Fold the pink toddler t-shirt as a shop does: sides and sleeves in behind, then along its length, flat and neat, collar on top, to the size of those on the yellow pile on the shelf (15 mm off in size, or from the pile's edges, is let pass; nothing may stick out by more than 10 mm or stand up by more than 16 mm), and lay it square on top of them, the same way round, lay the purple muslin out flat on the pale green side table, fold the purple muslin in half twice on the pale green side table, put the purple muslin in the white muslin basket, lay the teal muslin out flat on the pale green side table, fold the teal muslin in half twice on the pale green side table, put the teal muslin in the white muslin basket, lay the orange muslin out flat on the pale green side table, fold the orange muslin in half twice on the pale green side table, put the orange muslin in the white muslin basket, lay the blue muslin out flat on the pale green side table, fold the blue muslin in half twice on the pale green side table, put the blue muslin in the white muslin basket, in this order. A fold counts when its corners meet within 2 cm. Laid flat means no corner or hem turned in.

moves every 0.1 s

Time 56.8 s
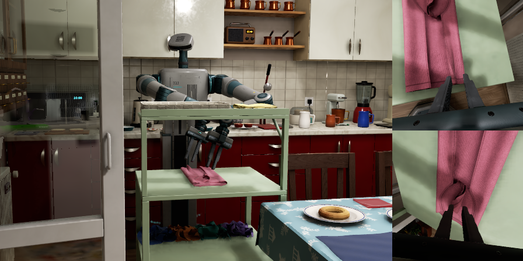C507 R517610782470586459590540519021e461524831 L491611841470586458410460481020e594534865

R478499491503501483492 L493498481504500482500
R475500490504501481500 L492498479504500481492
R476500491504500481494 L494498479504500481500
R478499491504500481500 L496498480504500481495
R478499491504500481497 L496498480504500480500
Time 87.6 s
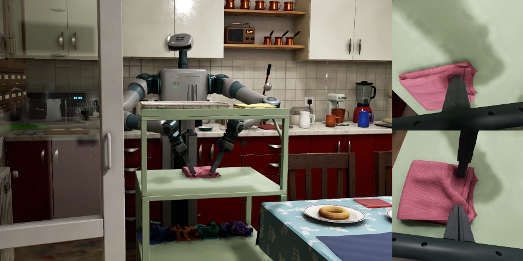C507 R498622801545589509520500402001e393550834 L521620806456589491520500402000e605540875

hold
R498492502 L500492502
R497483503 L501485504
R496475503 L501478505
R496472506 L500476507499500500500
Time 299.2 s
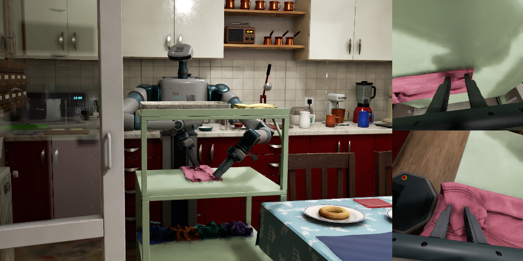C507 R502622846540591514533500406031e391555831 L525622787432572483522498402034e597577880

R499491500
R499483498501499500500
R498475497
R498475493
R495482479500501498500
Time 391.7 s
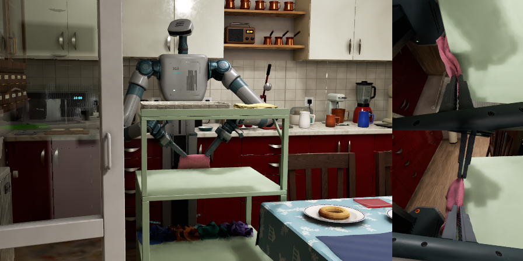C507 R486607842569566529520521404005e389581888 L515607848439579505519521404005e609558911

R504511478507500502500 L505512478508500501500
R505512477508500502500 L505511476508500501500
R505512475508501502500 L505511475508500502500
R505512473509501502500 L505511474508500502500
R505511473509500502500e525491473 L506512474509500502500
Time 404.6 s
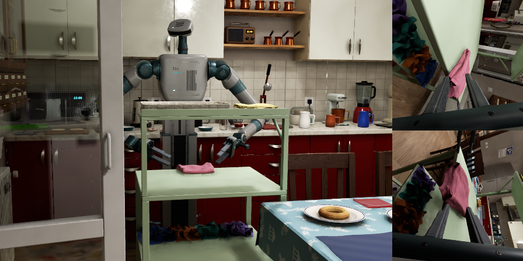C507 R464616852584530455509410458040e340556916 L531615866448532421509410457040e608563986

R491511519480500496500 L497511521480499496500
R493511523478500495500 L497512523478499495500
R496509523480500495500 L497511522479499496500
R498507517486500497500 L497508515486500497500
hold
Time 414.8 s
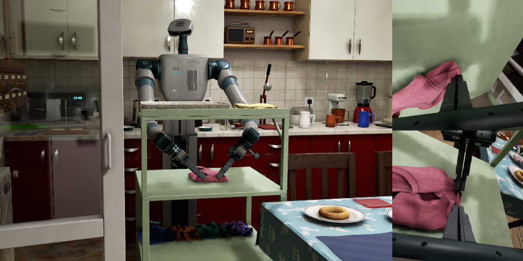C507 R511619767575566498520474405003e434557848 L527620770439572468520475405003e572554876

L500499501499500500500
L500499501
hold
hold
R500499502500500500523 L500499502500500500523
hold
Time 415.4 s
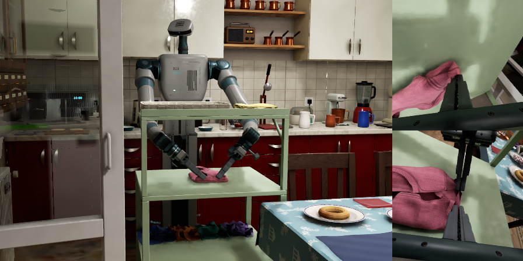C507 R511620767575566498520474405005e434557848 L527620770439572468520474405008e572554876

hold
R499498501 L499498501
hold
hold
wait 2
R501497494496500499500 L501497493496500499500
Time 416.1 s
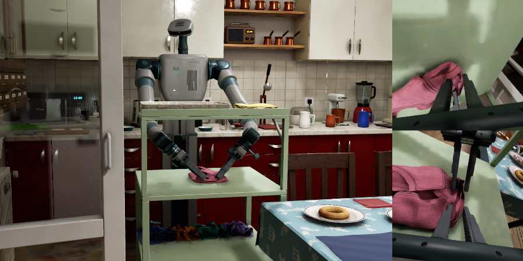C507 R511620767575566498520474405026e435557848 L527620770439572468520474405026e572554876

R503496486492500498500 L503496485492500498500
R504494480489500498500 L504494480489500498500
R504491480489500498500 L504491480488500498500
R502485488490500498500 L503485488489500498500
R501477497491500498500e495513509 L501477496491500498500
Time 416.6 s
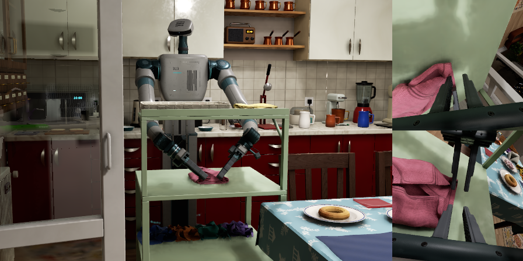C507 R513617760577563489519461410026e436554846 L528617763440568458518461410026e571554875

R499472504492500498500 L500472503492500498500
R497470509493500499500 L499469508494500499500e521505516
R490472516495501501500 L500473518496499498500
R483475525497502503500 L503475528497499498500
R476479531497503504500 L504479538499499497500
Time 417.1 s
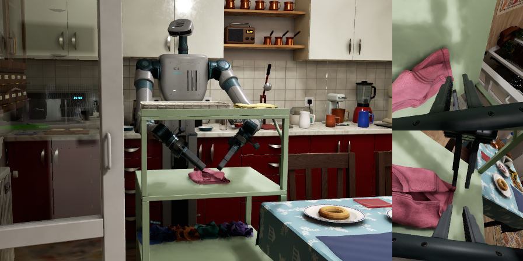C507 R509606765576563483518454413026e429565855 L529606769443567453518454413026e581557883

R473479535498503505500e470527529 L504479542499499497500
R473480536498503505500e472523528 L504479543500498497500
R473480536498503505500e474519525 L504481543500498497500
R475483537500502506500e476515521 L502483543502498497500
R478485539503502506500e479512518 L500486543504499497500
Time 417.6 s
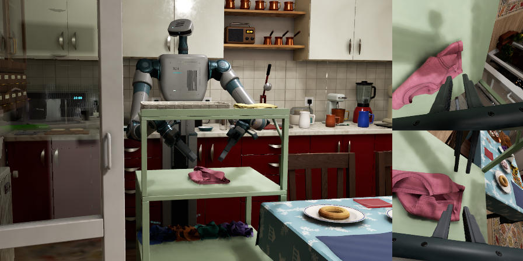C507 R499598779570568478518453413026e416575867 L531599785448570451519453413026e593561897

R480487540505502505500e482509515 L497486543506499497500
R481488541506501505500e484507514 L497488544507499497500
R481489541506501505500 L496487544508499497500
R482488541506501505500 L496488544508499498500
R482488541506501506500 L496488544508499498500
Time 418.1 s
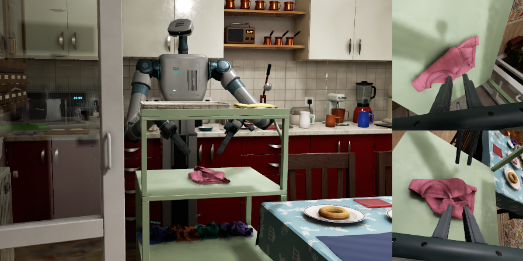C507 R491594795564575481519461410026e409578874 L530594803452576457519461410026e600561905

R482488538505501505500e488504509 L497488541507498498500
R487492528504501504500 L498491530505499498500
L498495517
R497498506
hold
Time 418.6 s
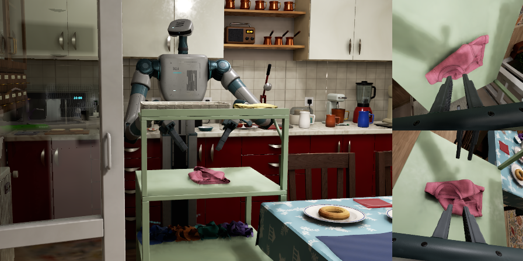C507 R487591803560578483519466408026e405580877 L529591812454580461519466408026e604560908

hold
hold
R499502504506505500504 L499501498498503495497
R498506507511510500500 L499503494496506491497
R498509509516514500500 L499505490495509487500
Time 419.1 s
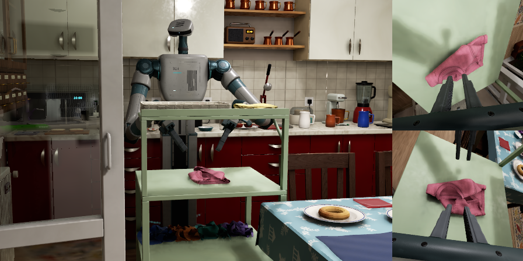C507 R487592804560579485513472405030e406580877 L529592811457581461514463408023e603560907

R497511510518516500500 L499506488495510486500
R497510510518516500500 L499507488495510485500
R497510511518516501500e507501500 L499507489494510485500
R496509511518516501500e500499497 L499506490494510485500
R496509511518516501500e499498497 L499506489494510485500
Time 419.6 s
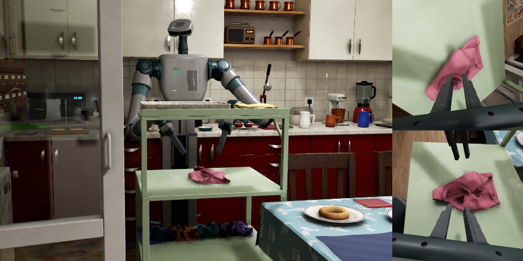C507 R486597808557582493491497400030e409581878 L529595806468586459492455411023e600557900

R496509510518516500500e496497497 L499507489494510485500
R497510510518516500500e494496496 L499507489494510486500
R497510510519516500500e490495495 L499507489494510486500
R497510510518516501500e489495494 L499506489495510486500
R497510510518516500500e494498497 L499506489495510485500
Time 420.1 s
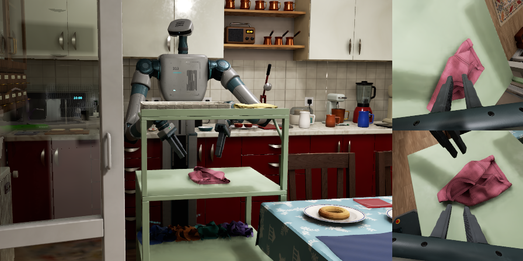C507 R485601812555583501469522408030e406580877 L529599801480588456471452417023e597555894

R496510510518517500500e499501500 L499506489495510485500
R496510510518517500500e499501501 L499507490494510485500
R497510511518516500500e496499500 L500506489494510485500
R500509510517515498500e497501504 L500508488496511486500
R504509510516515495500e501505510 L499508486497513486500
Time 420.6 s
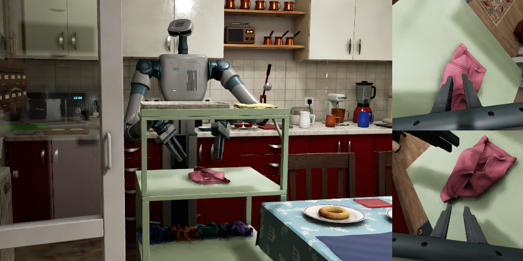C507 R484606815558581509450544425030e404580878 L528602796491588453449455426023e594553888

R507509509514515492500 L499509485499514486500
R508508509513516491500 L499510485499514485500
R508509510513516491500 L499509484500515485500
R508508509513516491500 L499510485500515485500
R508509510513515492500 L499509484500515486500
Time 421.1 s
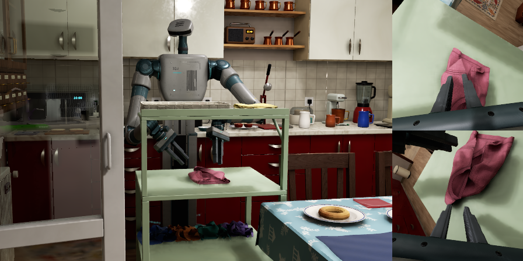C507 R487609819569572510443563447030e407585886 L528606789500588453427467439023e589549881

R508509509513515492500 L499510485499515486500e487489482
R508509509513515491500 L500510484499515486500
R509509510513515491500 L499510485499515485500
R508509509513515491500 L499510485500514485500
R508508509513515492500e515510525 L499509486500514486500
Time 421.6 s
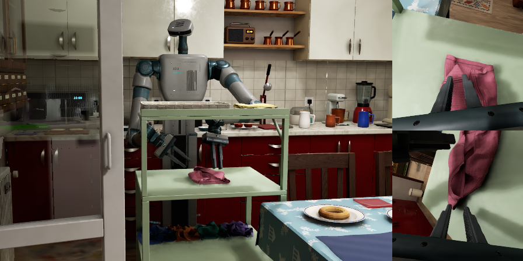C507 R491613822579561507443577473030e410589896 L528611783508587452411484456023e584545875

R505506507509511494500 L500506490500510490500
R503503504
L500500499
hold
hold
hold
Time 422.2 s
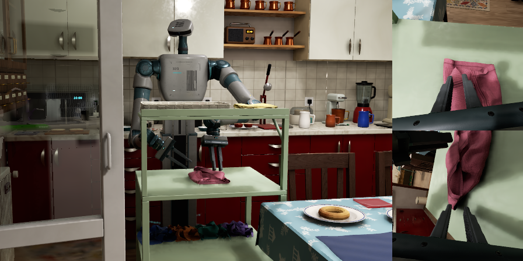C507 R492615823582557504444581482030e413591901 L528612780510587451408490463023e581544872

R506503501500500500503 L500502501
R511506502 L500505501
R516509502 L500508500
R517510502 L501509500
R520507503 L501508500
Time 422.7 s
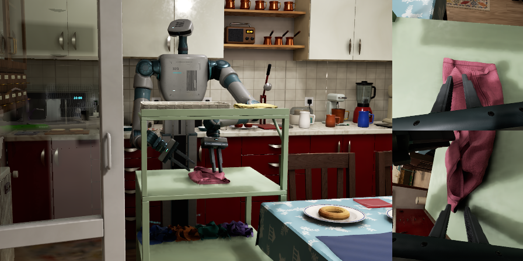C507 R496618824582557505444581482033e416591901 L528615780510587451408490463023e580545873

R522504504 L500507501
R524501504 L500505501
R523500504e518500499 L500505501
R517500503
hold
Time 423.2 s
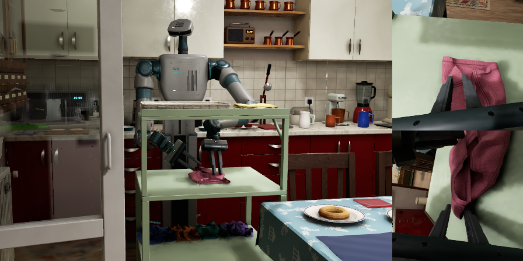C507 R505619825582557505444581482033e421592901 L528617780510587451408490463023e580546873

hold
hold
hold
R500499501500500500467
hold
hold
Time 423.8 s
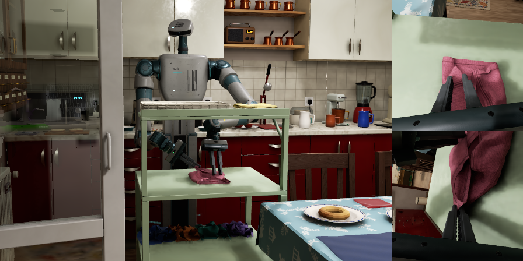C507 R505619825582557505444581482004e422592902 L528617780510587451408490463023e580546873

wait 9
L500500501
L500502501
L500504501
L499505501
L499506501
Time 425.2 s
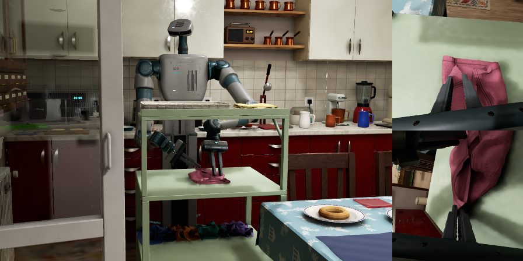C507 R505619825582557505444581482004e422592902 L528619780510587451408490463023e579547873

L499506501
L500506501
L500506502499500500500
L500507502
L500508502
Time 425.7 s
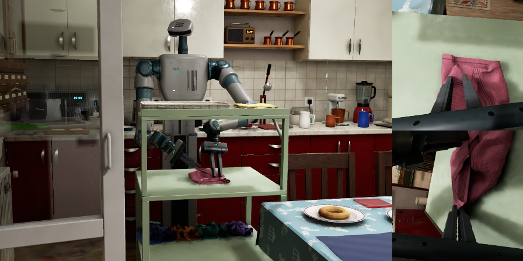C507 R505619825582557505444581482004e422592902 L528621780510586450408489463023e579548874

L500498501
hold
hold
hold
L500500501
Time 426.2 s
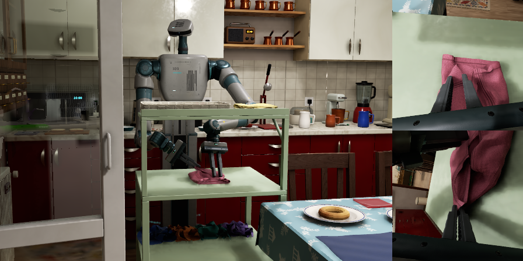C507 R505619825582557505444581482004e422592901 L528620780510586450408490463023e579548874

hold
hold
L500501501
L500502501501500500500
hold
L500502501
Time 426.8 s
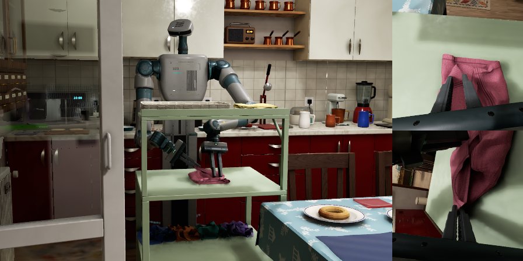C507 R505619825582557505444581482004e422592902 L528620780510587451408490463023e579548874

hold
hold
L500502501500500501492
hold
L500502501500500500492
L500501502500500500493
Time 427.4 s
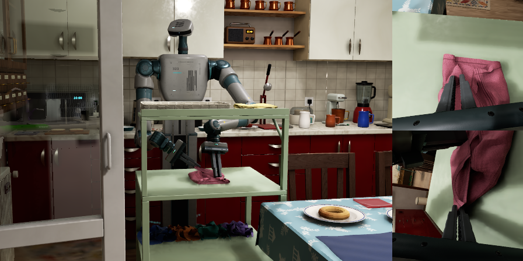C507 R505619825582557505444581482004e422592901 L528621780510587451408489463007e579548874

L499501502500500500495
L499501502500500500497
L499501501501500500497
hold
hold
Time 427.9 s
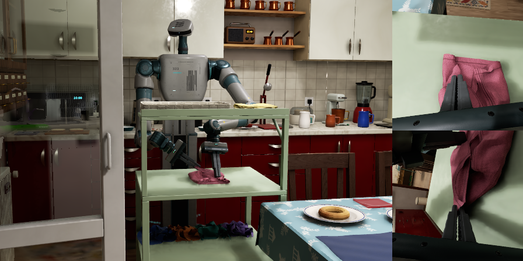C507 R505619825582557504444581482004e422592901 L528621780510587451408490462002e578548874

hold
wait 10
R498490502497497504500 L502490506500497502500
R496482503495494509500 L504478510500493504500
R494474503493491512500 L506469513500491506500
R493472504493490513500 L507465514500489507500
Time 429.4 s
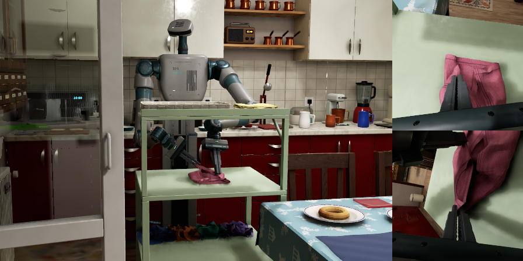C507 R504615825577563506440576476004e421591898 L529616782510587452411487457002e581548875

R493475504492489511500 L507469515501488507500e515493504
R493479504491488510500 L508475516502487508500
R493483504491486508500 L508481517503487508500
R492484503491486507500 L509483518503486509500
R493484504491486507500 L509484519503486509500
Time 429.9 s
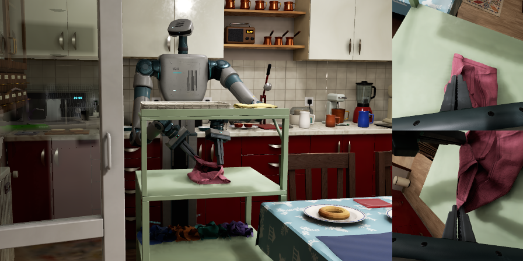C507 R502606826566574509436563457004e417587889 L532606788508589455421478442002e587546877

R493484504491486507500e489489475 L509484519503486509500
R493484504491486507500e483486472 L508484519503486509500
R493484504491485506500e482484471 L509484518503486509500
R492484504491485506500e480482470 L508484518503486509500
R492485504491486506500e480481471 L508485518503487509500
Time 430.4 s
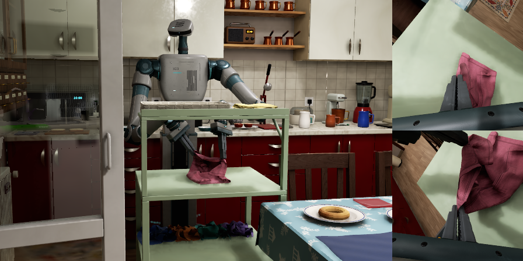C507 R499600827557581511441550437004e411582879 L535600795505592460437472427002e592547882

Re485485477 L506488513502490506500
R497494502497495503500
R499497502499498501500
R499498501
hold
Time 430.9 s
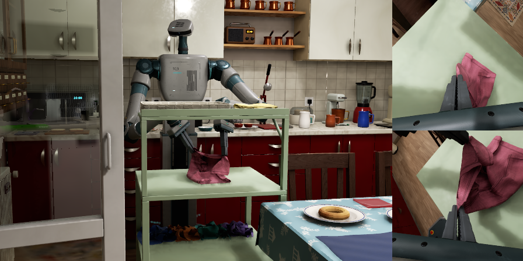C507 R498598828552584511444544430004e407578873 L537597798503593462446470422002e594547883

hold
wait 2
R498496501496495500500 L500496507500496503500
R496492500492491500500 L501492514501491506500
R495488499489487501500 L502489519501488508500
R494487499488486501500 L502488521502486508500
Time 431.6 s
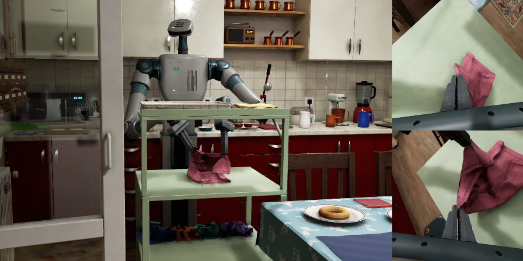C507 R497596828551585510450539423004e405577872 L537595801501593463453468418002e596548885

R494488499488486501500 L501488521502486508500
R494488499488485500500 L501489521502486509500e506504510
R494488498488485500500 L501489521502486509500e507504511
R493487499488485500500 L502488521502485509500e507504511
R494487499487486501500 L501488521502486508500
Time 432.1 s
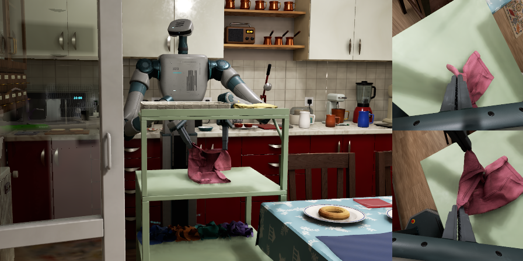C507 R494591827549587505467524409004e401573868 L538591809497594465474465410002e599550890

R494487499487486501500 L501488521502486508500
R494487499487486501500 L501488520502486508500
R494488499488485501500 L502488520502485509500
R494488499488485500500 L502489521502485509500
R494487499488485500500 L502488521501486508500
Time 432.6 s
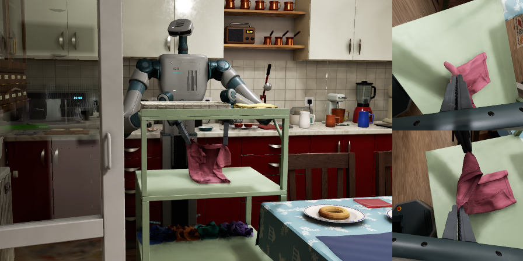C507 R492587826547588499486507401004e397569864 L539586817492594466497466406002e601553895

R493488499488485500500e491492494 L501489521502486508500
R494488500487486500500 L500489521501487508500
R494494504486488499500 L499494523498491508500
R495499510484490498500 L498500524495495506500
R495504515483491496500 L497505525492499505500
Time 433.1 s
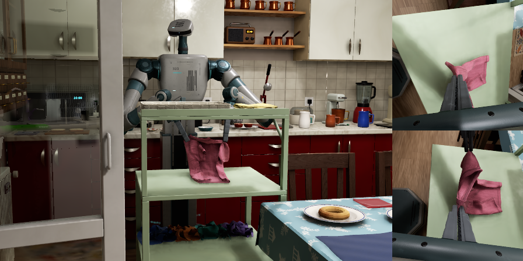C507 R490584826549587492504488401004e391568864 L539584826488592464515466407002e603557903

R495506517482491495500 L496506526490500504500e515511538
R495507517482491494500 L496507526490501504500
R496507517482491494500 L496507526490501505500
R496507517482491495500 L496507525490501505500
R496508517482492495500 L496508525490501504500
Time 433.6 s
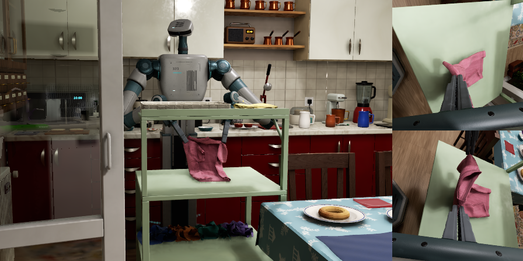C507 R488586833556579477514464408004e380571876 L538587836482586452517455412002e609562919

R496514516483494495500 L496514521489502503500
R497521514484496495500 L496521518489502502500
R497527512485498495500 L496527514488502501500
R497529512486499496500 L497529513488502500500e502509548
R497530512486499496500 L497530512488502500500e500508547
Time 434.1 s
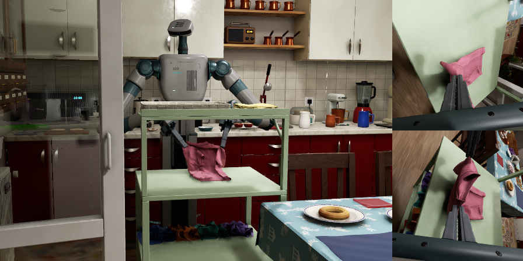C507 R487595838563569465517444419004e370575893 L536595842478577440516442420002e611566938

R497530512486499496500 L498530512487502500500e499506546
R498530512486499495500e493513556 L497530513487502500500
R498529512487499496500e503517564 L497529513488501500500
R498520509490500497500e508515553 L497520510492501500500
hold
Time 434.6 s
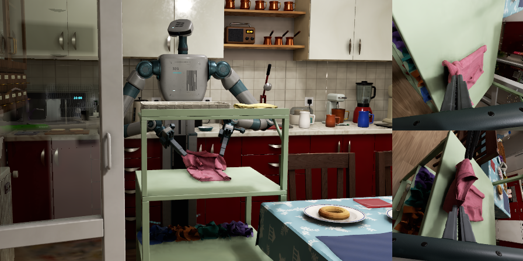C507 R486607843567558454515429431004e368580915 L535607847477567429515430430002e610569955

hold
hold
L500500500
L500499501499500500500
hold
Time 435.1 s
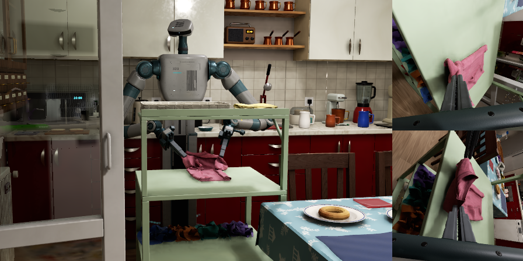C507 R486608843567557453514428432004e369581918 L535608847476566428514430430002e610569957

hold
hold
R499503505496499499500e504504520 L499502504496501500500
R498506508492498497500e506506539 L498505508492501499500
R497509512488498496500e507506551 L497508513488502499500
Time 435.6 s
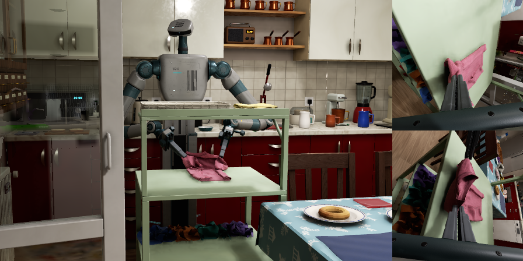C507 R486609844568555452514426434004e370582923 L535609848476563426514427433002e609569960

R496509514486498495500e504503550 L497508515487502499500
R496510514486498495500e502500544 L497508515486502499500
R496510513486498495500e501498539 L497508513486502499500
R496510513487498496500e500497533 L496509513486502499500
R496510513486498496500e499496528 L496509514486503499500e472509545
